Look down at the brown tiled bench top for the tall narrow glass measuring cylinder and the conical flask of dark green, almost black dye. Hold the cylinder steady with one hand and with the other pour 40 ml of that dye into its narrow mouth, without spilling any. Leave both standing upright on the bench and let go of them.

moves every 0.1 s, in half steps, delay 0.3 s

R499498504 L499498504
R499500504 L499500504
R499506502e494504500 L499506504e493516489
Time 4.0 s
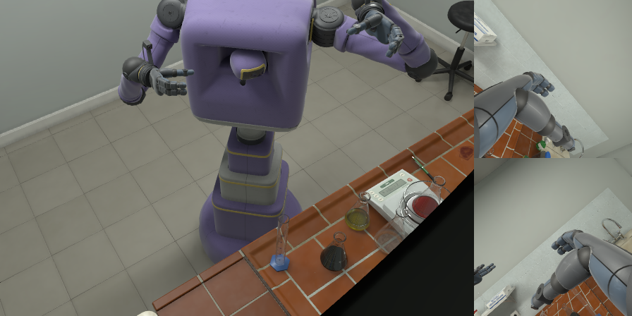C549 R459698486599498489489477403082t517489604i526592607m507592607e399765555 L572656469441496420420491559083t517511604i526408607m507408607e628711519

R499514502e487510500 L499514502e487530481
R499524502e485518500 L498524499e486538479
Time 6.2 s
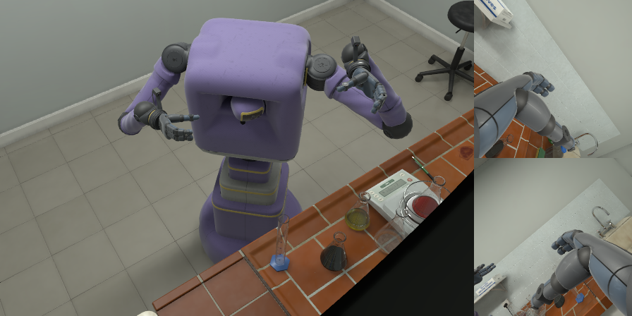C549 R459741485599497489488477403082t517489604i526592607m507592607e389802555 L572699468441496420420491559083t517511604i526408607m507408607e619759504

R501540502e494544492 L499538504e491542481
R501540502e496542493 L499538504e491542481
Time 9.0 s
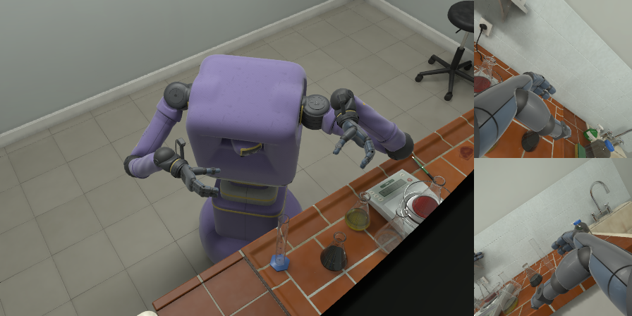C549 R478781459598520493497483401082t517489604i526592607m507592607e396829522 L572746454453526416412491546067t517499607i526417607m507417607e627782504

R559524418508498521500 L496572457524490484500
R560526420508498521500e552444445 L495572461523488486500
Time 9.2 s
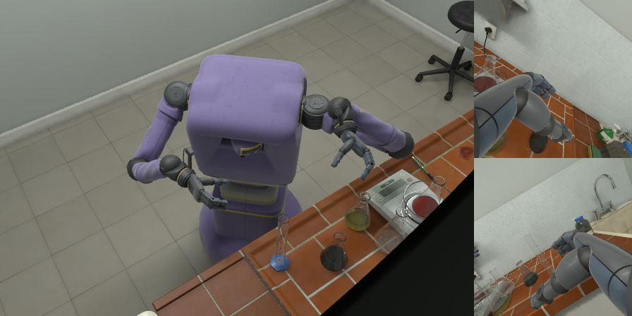C549 R483783452596526495499485401082t517489604i526592607m507592607e399827519 L572752450457534416410491542071t517503606i526416607m507416607e627782504

R558530421508498521500e553438449 L495574463521488486500e483512480
R555538423508500523500e562442454 L493576462521490486500e488500486
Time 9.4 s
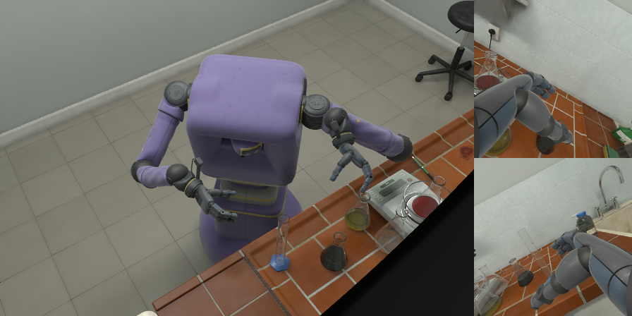C549 R491787441594535497502489401082t517489604i526592607m507592607e408820509 L572763444464546419407493537073t517504606i526416607m507416607e624785501

R554546433508498523500 L493570467521490487500e488492486
R551552442508498523500 L492564470521490487500e483492480
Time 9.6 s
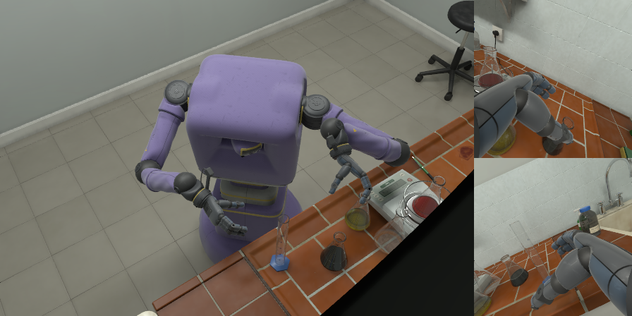C549 R498791432590543500504492400082t517489604i526592607m507592607e413813504 L572772439470554422405495532073t517504606i526416607m507416607e623787498

R539550460507498519500 L492552477518492489500e481492480
R526544477506500514500 L495538484513494491500e486490485
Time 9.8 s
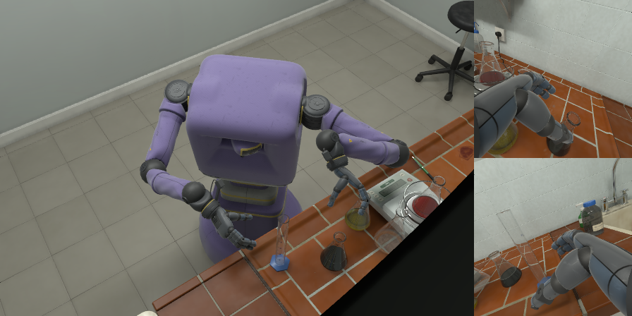C549 R504796424586551502505495400082t517489604i526592607m507592607e421808500 L572780435476562425404497528073t517504606i526416607m507416607e622786497

R514526490503500509500e523484494 L495520494507496496500e492492491
Re507488498
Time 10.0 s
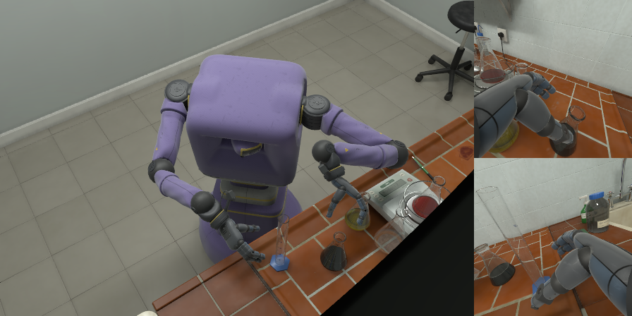C549 R509802419582557505507498400082t517489604i526592607m507592607e428805497 L571787432481568429403499525073t517504606i526416607m507416607e620785495

hold
L498496501
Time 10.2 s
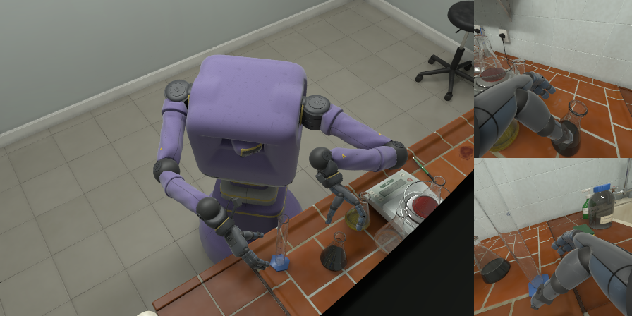C549 R511806418580560506507500400082t517489604i526592607m507592607e430803497 L571790431484571431403500523073t517504606i526416607m507416607e619784494

hold
hold
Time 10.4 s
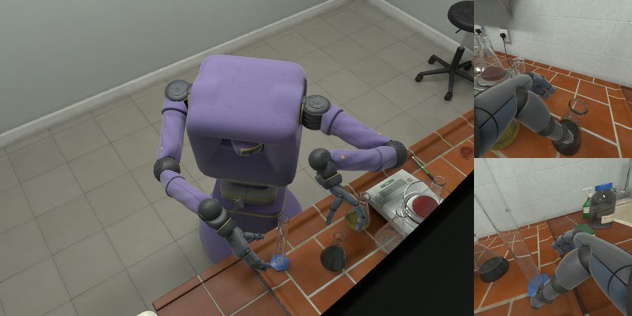C549 R511806418579561506507500400082t517489604i526592607m507592607e430803497 L571790431484571431403500523073t517504606i526416607m507416607e619784494

R498496506 L497494503
R498494508 L496494505
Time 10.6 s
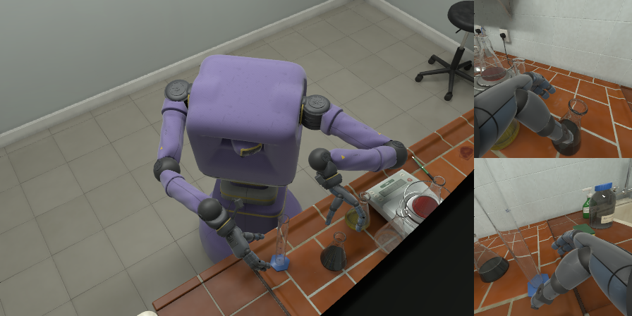C549 R511806418579561506507500400082t517489604i526592607m507592607e430803497 L571790431484571431403500523073t517504606i526416607m507416607e619784494

hold
R497496503 L497496503
hold
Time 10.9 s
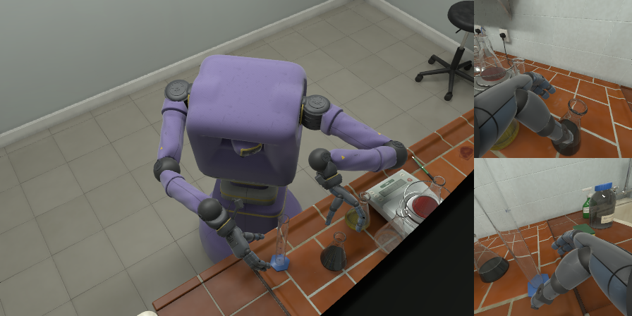C549 R511806418579560506507500400082t517489604i526592607m507592607e430803497 L571790431483571431403500523073t517504606i526416607m507416607e619784494

hold
R510510501t500510501i500489500m500489500e511496499 L494512492
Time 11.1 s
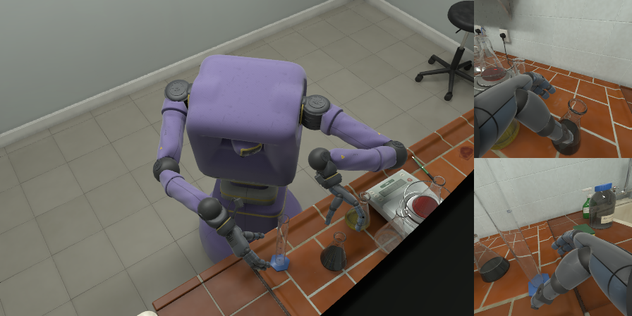C549 R511806418579560506507500400082t517489604i526592607m507592607e430803497 L571789431483571431403500523073t517504606i526416607m507416607e619784494

R525524499t500511501i500488500m500488500e517492499 L491530481
R535532500t500512501i500488500m500488500e522490496 L489546474
R539532502t500508500m500495500e525488495 L489552474
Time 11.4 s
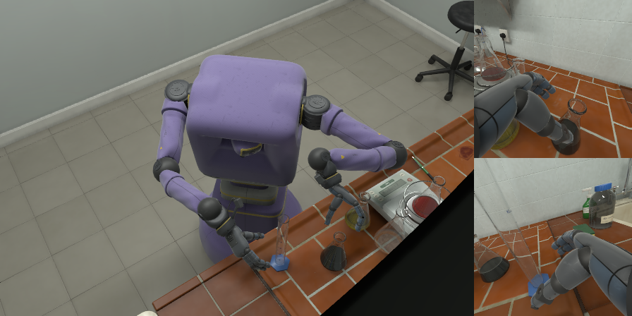C549 R511806418579560505507500400082t517489604i526592607m507592607e430802497 L570789431483571431403500523073t517504606i526416607m507416607e619784494

R539532502t500512501i500493500m500496500e528488496 L491552476
R537530503t500505500i500496500m500496500e532492497 L491550481
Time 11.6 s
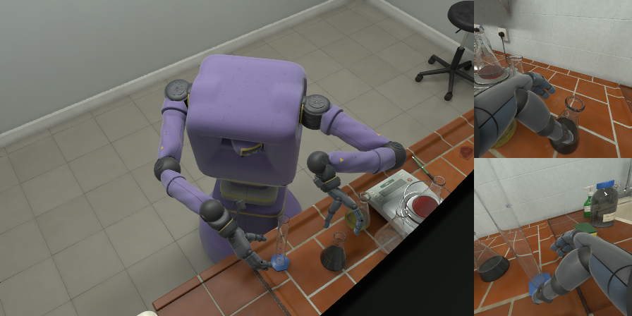C549 R513808418579560506507500400072t517496606i526584607m507584607e431802496 L570793429483571431403500523073t517504606i526416607m507416607e618785493

R532522506t500503500i500498500m500499500e529496501 L494542486
R523516507t501517498i500488498m500494499e523498501 L495530490
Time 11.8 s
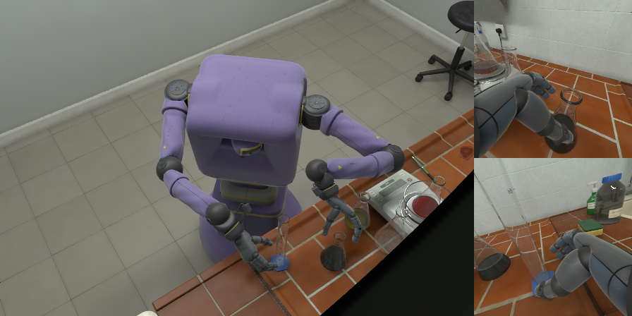C549 R519813417579560506507500400061t517503606i526579607m507579607e435800496 L569800425484571431403500523073t517504606i526416607m507416607e617789492

R511506505t500499500i500499500m500499500 L495514494
Rt500510499i500490499m500494500
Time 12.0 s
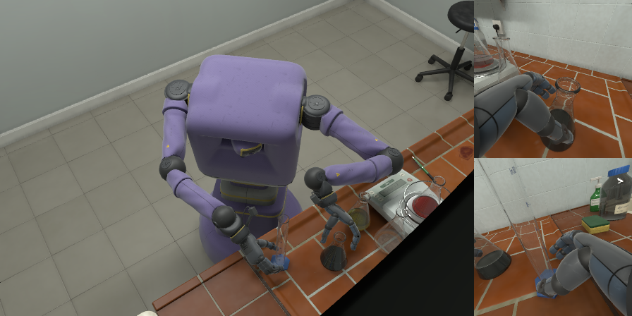C549 R522816417579560505507500400053t517507606i526577607m507577607e436799496 L568804423483571431403500523073t517504606i526416607m507416607e617790492

Rt499491500i500502500m500502500
Rt500493500i500502500m500502500
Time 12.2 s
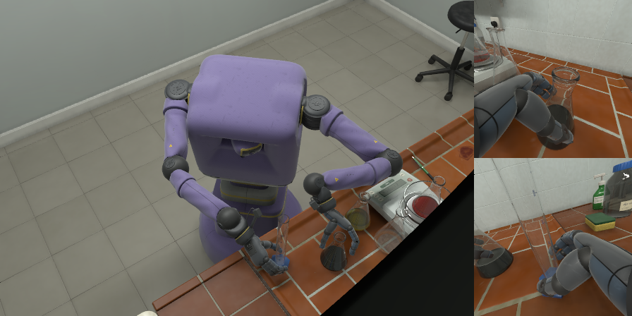C549 R525819418579561505507500400043t517514606i526573606m507573606e439799496 L568809421484571431403500523073t517504606i526416607m507416607e616791491

Rt500492500
hold
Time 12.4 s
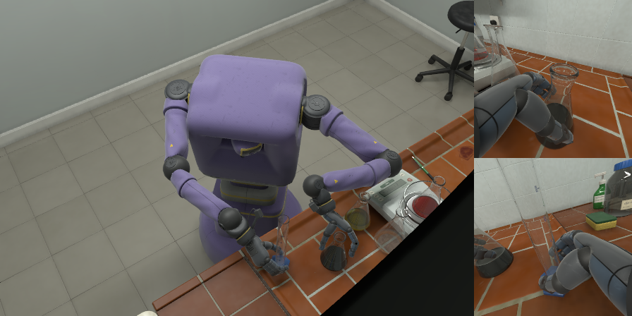C549 R525819418579560505507500400044t517513606i526572606m507572606e439799496 L567809421484571431403500523073t517504606i526416607m507416607e616791491

L499496504
L501494504
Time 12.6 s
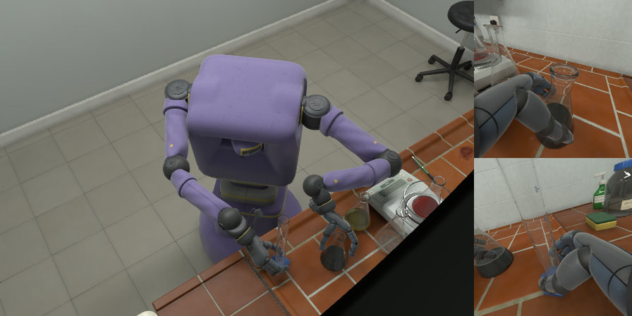C549 R525818418579560505507500400046t517510606i526572606m507572606e439799496 L567809421483571431403500523073t517504606i526416607m507416607e616791491

hold
hold
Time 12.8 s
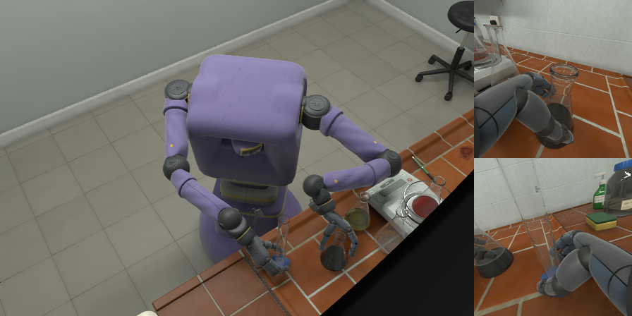C549 R525818418579560505507500400052t517507606i526574606m507574606e439799496 L567809421483571431403500523073t517504606i526416607m507416607e616791491

hold
R493488504t500513500i500488500m500488500e496490499 Lt500496500i500505500m500505500
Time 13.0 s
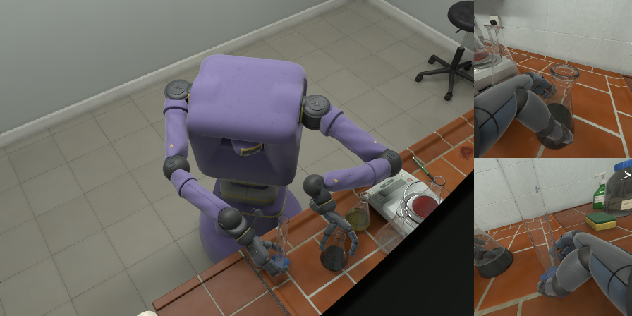C549 R525818418579560505507500400052t517506606i526574606m507574606e439799496 L568809421483571431403500523073t517504606i526416607m507416607e616791492

R486480504e489480496
R486480504t500513500i500488500m500488500e490484497 Lt500496500
Rt500503500i500497500m500499500 Lt500496500i500505500m500505500
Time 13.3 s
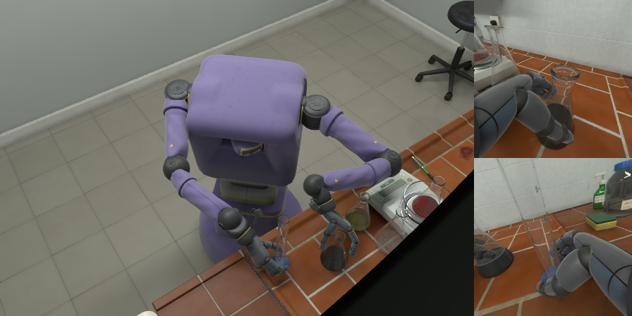C549 R525818418579560506507500400051t517507606i526574606m507574606e438798495 L568809421483571431403500523073t517504606i526416607m507416607e616791492

Rt501513497i500492497m500497499 Lt500496500i500505500m500505500
Rt503526491i500483493m500493497 Lt500496500i500505500m500505500
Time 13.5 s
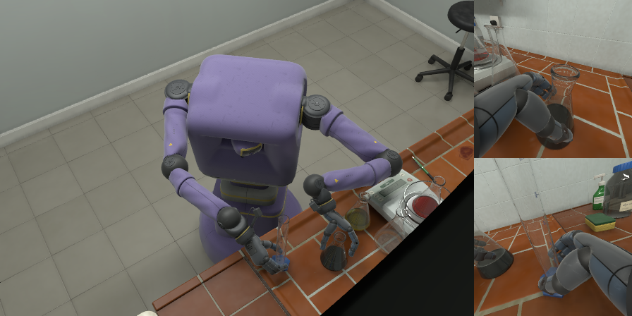C549 R524816418579560505507500400033t517516606i526564607m507564607e437796495 L568809421483571431403500523066t517501606i526420607m507420607e616791492

Rt505538482i500473487m500485495 Lt500496500i500505500m500505500
Rt504534484i500474488m500485495 Lt500501500i500505500m500505500
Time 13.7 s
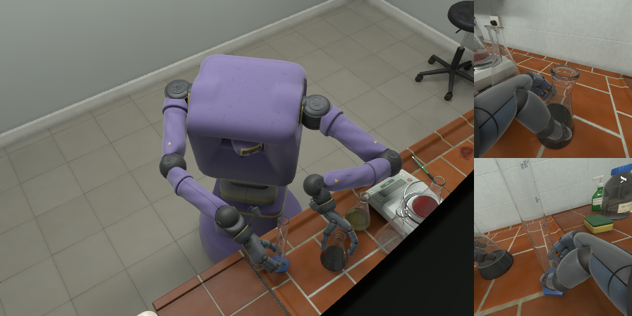C549 R523816418579560505507500400028t517518606i526562607m507562607e436796495 L568809421483571431403500523063t517500606i526421607m507421607e616791492

Rt503533485i500474488 Li500505500m500500499
Rt501530487i500476490m500487497 Li500505500m500499500
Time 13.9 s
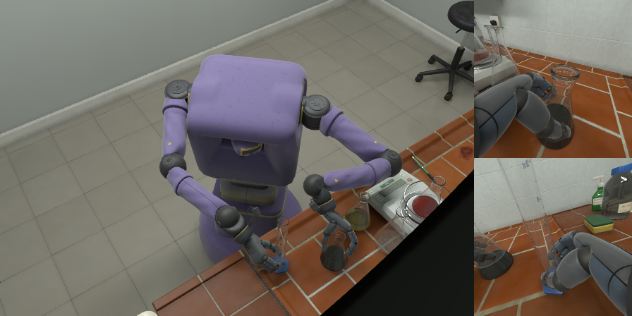C549 R523816418579560505507500400022t518523605i526561606m507561606e436796495 L568809421483571431403500523057t517497606i526425607m507425607e616791492

Rt499526490i500480492m500490497 Li500505500
Rt497521492i500484494m500492498
